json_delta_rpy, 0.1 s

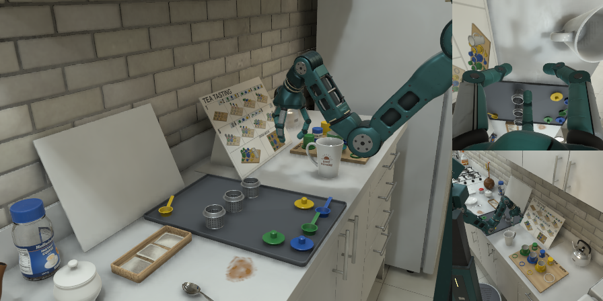R 360 -361 146, 4 -4 -100, -22 97 -5, 62, tips 0 -40 153, 34 20 153, -34 20 152. Base. Camera 899 746 539, -27 -90 -34, -95 30 -5

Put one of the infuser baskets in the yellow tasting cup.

{"arm": {"position": {"x": 19.4, "y": 11.3, "z": -5.1}, "rotation": {"roll": 0.3, "pitch": 0.4, "yaw": 2.4}}}
